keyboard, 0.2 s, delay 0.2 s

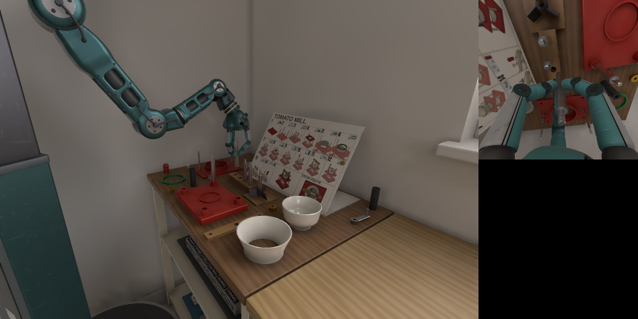R -13 279 915, 1 100 0, -99 1 14, 8, tips 0 -10 151, 13 7 151, -11 6 152. Base. Camera 420, 0 32 95, 100 1 0

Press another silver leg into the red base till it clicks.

> a16 f3 s35 e2 z31
